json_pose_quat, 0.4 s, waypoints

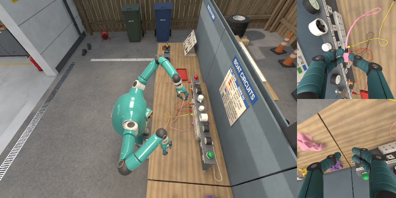R 340 -369 1153, 21 -9 -97, 33 94 -1, 27, tips 0 -22 145, 12 21 146, -12 21 146. L 484 111 1168, 37 -17 -91, -87 26 -41, 9, tips 0 13 144, 12 -13 146, -12 -12 146. Base. Camera 302 -713 2197, -11 61 -78, 99 10 -7
{"right": {"position": [0.340, -0.369, 1.153], "rotation": [0.111, 0.164, 0.980, -0.025], "gripper": 0.027, "thumb": [0.000, -0.022, 0.145], "index": [0.012, 0.021, 0.146], "middle": [-0.012, 0.021, 0.146]}, "left": {"position": [0.484, 0.111, 1.168], "rotation": [0.102, -0.578, 0.788, -0.185], "gripper": 0.009, "thumb": [0.000, 0.013, 0.144], "index": [0.012, -0.013, 0.146], "middle": [-0.012, -0.012, 0.146]}, "base": [0.000, 0.000, 0.000]}

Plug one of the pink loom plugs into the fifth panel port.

{"right": {"position": [0.340, -0.368, 1.153], "rotation": [0.108, 0.161, 0.981, -0.022], "thumb": [0.000, -0.023, 0.144], "index": [0.012, 0.022, 0.146], "middle": [-0.012, 0.022, 0.146]}, "left": {"position": [0.473, 0.145, 1.285], "rotation": [0.193, -0.488, 0.801, -0.288], "gripper": 0.000, "thumb": [0.000, -0.004, 0.137], "index": [0.012, 0.002, 0.140], "middle": [-0.012, 0.003, 0.140]}, "base": [0.001, 0.000, -0.001]}
